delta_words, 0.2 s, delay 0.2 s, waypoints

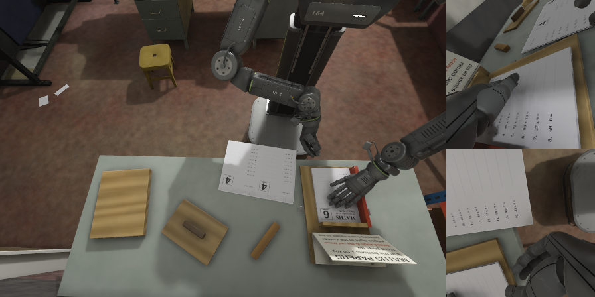R 300 707 293, 41 31 -86, -14 95 28, 15, tips 13 25 104, 17 53 105, 4 53 105, -11 53 102, -23 55 91. L 400 761 182, -4 100 -3, 81 5 59, 26, tips 47 -87 63, 22 -121 81, 3 -130 85, -15 -122 82, -33 -103 71. Base. Camera 1484, -4 91 41, 100 4 0

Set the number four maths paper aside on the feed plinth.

R right 0 tipaway 0 open 1t500500500i500501500m500500500r500500500l500500500 L right 2 up 11 away 5 tipaway 0 close 1t501500500i500500501m501503503r499500500l500499501 B500501500
